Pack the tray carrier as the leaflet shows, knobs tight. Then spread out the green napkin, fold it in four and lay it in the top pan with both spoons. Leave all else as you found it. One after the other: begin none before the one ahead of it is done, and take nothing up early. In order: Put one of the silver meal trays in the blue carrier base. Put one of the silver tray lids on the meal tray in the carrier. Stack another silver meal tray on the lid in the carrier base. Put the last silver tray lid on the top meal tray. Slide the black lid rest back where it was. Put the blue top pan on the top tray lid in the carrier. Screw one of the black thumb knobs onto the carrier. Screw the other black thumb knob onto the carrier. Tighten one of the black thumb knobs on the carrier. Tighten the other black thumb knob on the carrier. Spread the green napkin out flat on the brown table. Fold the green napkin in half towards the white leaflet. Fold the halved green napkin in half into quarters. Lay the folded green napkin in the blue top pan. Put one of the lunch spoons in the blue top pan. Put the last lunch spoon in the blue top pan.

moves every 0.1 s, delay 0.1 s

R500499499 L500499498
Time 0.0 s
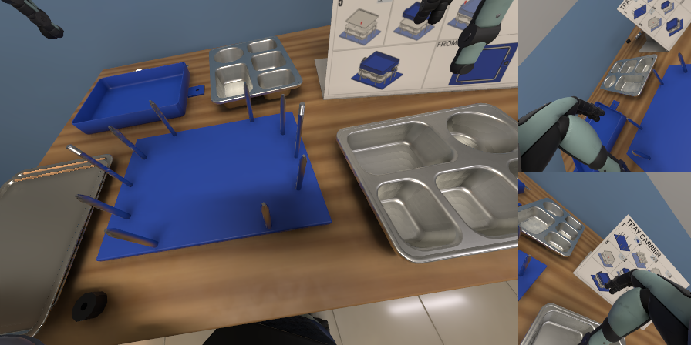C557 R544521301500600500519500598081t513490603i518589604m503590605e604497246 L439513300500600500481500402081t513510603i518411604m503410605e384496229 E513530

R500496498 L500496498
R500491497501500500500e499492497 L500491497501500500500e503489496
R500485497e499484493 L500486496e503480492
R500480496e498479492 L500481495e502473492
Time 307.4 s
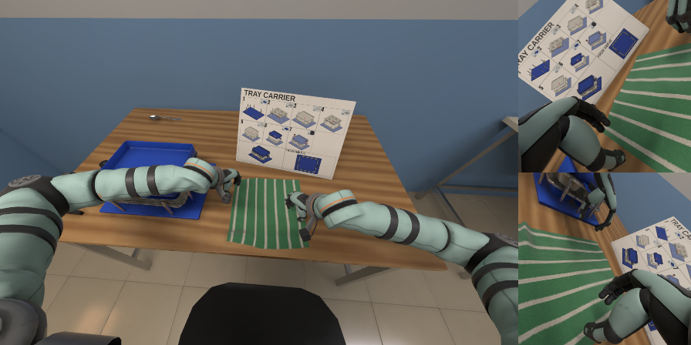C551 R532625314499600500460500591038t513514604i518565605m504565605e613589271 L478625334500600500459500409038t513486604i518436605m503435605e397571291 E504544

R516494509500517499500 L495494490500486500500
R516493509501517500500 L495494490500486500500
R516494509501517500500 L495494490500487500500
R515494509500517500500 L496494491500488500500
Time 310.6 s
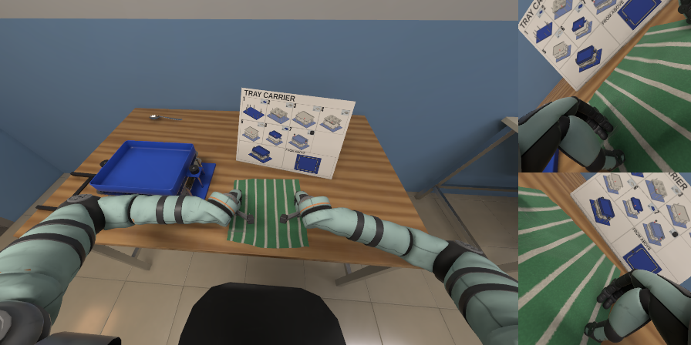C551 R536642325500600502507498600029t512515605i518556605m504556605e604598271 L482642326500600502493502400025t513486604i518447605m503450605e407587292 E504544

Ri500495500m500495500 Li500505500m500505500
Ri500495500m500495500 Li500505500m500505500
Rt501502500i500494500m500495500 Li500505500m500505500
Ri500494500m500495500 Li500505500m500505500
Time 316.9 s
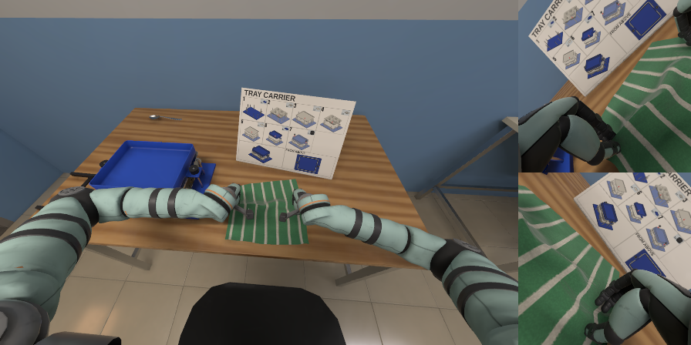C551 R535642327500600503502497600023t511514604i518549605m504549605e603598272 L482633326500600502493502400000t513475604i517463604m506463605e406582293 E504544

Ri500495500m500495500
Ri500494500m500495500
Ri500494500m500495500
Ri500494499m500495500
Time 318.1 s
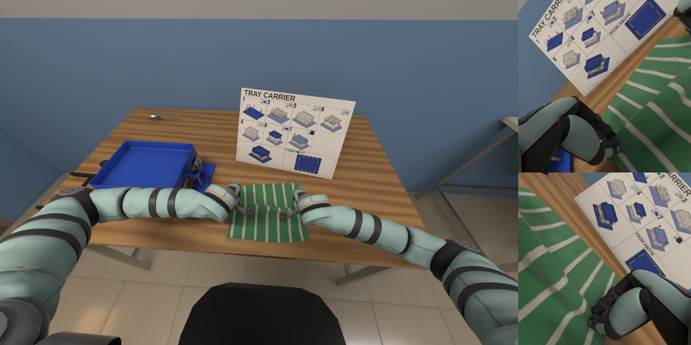C551 R535642327500600503502497600000t512523604i517534602m504538604e603598272 L482633326500600502493502400000t513475604i517463604m506463605e406583293 E504544

Rt501508498
Rt501509499
hold
hold
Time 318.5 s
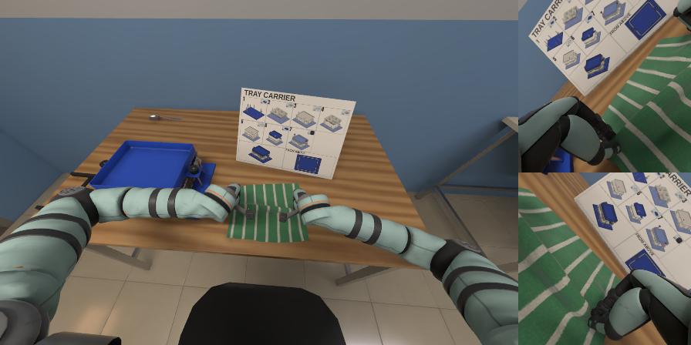C551 R535642327500600503502497600000t512524604i517531601m503537605e603598271 L482633326500600502493502400000t513475604i517463604m506463605e406583293 E504544

Rt501509498 L500499500
hold
hold
R501499499t501511497i499500500
R501494499t502517495i499496498m501495497
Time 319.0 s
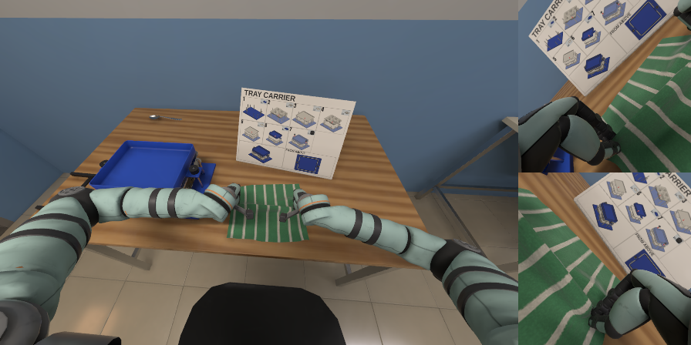C551 R535642326500600503502497600000t512526604i517532601m503536604e603598271 L482633326500600502493502400000t513475604i517463604m506463605e406582293 E504544

R500484499t502516494i499495497
R500477498t503516495e503492506
R499480498m500495497
R499486499
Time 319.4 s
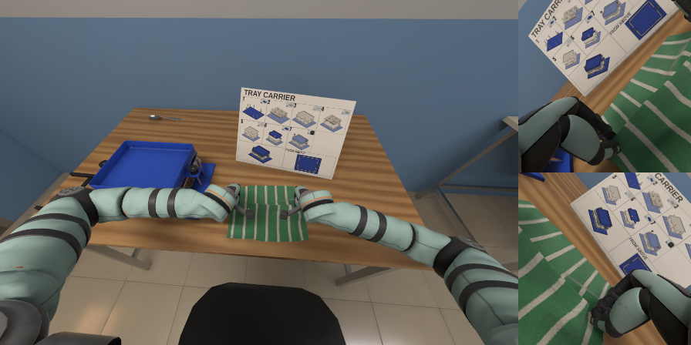C551 R535635326500600504502496600000t511528604i517533602m505537605e604596273 L482633325500600502493502400000t513475604i517463604m506463605e406582293 E504544

R500493499
R501497500
hold
hold
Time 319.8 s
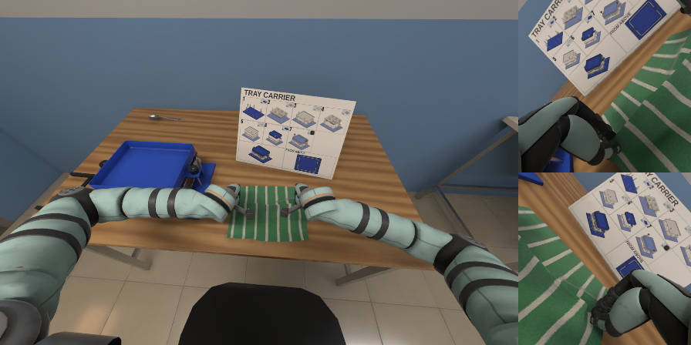C551 R535633326500600504502496600000t512527604i517533602m506537605e604596273 L482633325500600502493502400000t513475604i517463604m506463605e406582292 E504544

hold
hold
hold
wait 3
R500492498 L500492500
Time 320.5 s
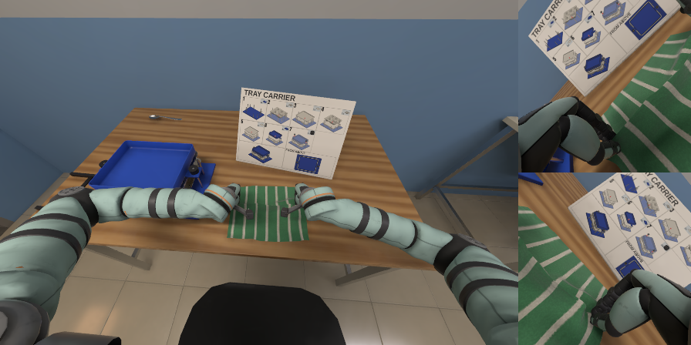C551 R535633326500600504502496600000t512527604i517533602m506537605e604596273 L482633325500600502493502400000t513475604i517463604m506463605e406582293 E504544

R500484497 L500485500
R500475496499501501500 L500475501
R500467496498502500500 L499467501499500500500
R500463496498503500500e498487514 L499463501
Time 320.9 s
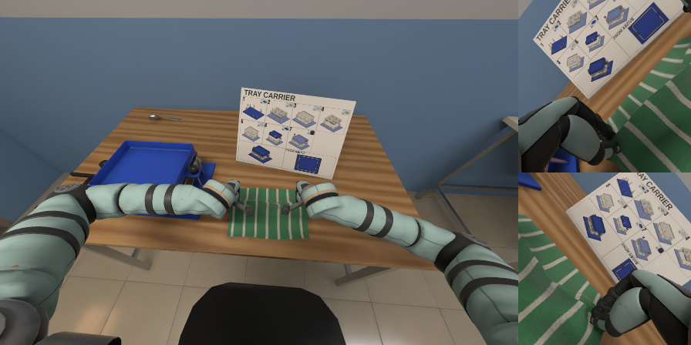C551 R535625325500600503504497600000t512527604i517533602m506537605e604594275 L482625326500600502493502400000t513475604i517463604m506463605e405578295 E504544

R500463494 L499464501499500500500
R500466488499502500500 L499467494499500500500
R499473481 L499472485499500500500
R498481475 L498481478
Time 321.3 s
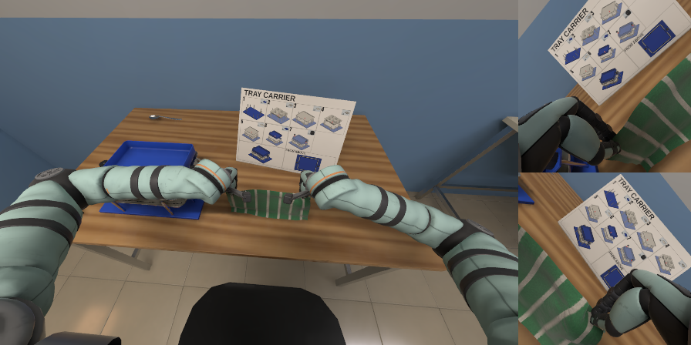C551 R535610321500600501507499600000t512528604i517532602m506537605e603588280 L481610324500600501493501400000t513475604i517463604m506463605e404569297 E504544

R498489472 L498489473
R498494476 L498494476
R499497483 L499497484
R500499496 L500500497
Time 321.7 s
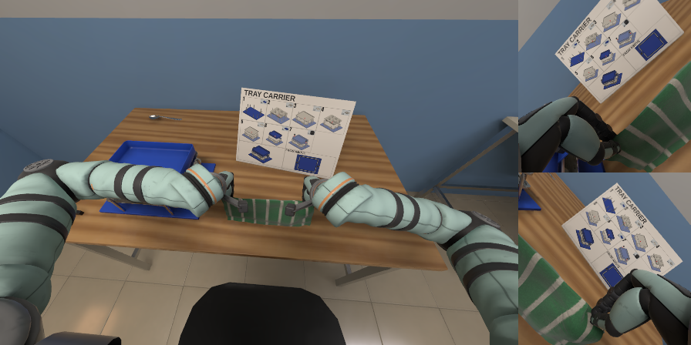C551 R535606311500600501507499600000t512528604i517532602m506537605e604585282 L480606315500600501493501400000t513475604i517463604m506463605e404567299 E504544

R500502509 L501502510
R501506519499500500500 L502505519
R502508525 L502508525
R503510527499500500500 L502510527499500500500
